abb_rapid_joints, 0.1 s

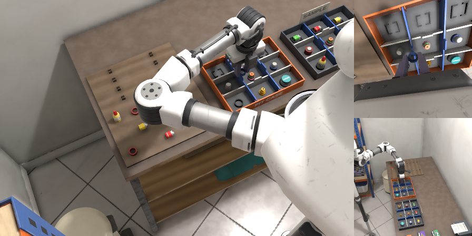R joints -34 86 93 125 -85 -90 -77, 586 -189 79, 0 1 -100, -25 -97 -1, 25. Torso joints 655. Base. Camera 122 418 1085, 41 -29 -87, -65 -76 -5
MoveAbsJ [-33.7,85.7,93.1,124.8,-84.7,-90.2,-76.9], vmax, fine, tool0;
g_MoveTo 24.7;
Set_torso [654.8];
Set_base [0.0,0.0,0.0];

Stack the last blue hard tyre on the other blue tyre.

MoveAbsJ [-24.6,86.0,92.2,121.5,-85.3,-90.2,-82.7], vmax, fine, tool0;
g_MoveTo 0.0;
Set_torso [650.4];
Set_base [-0.1,0.0,0.0];
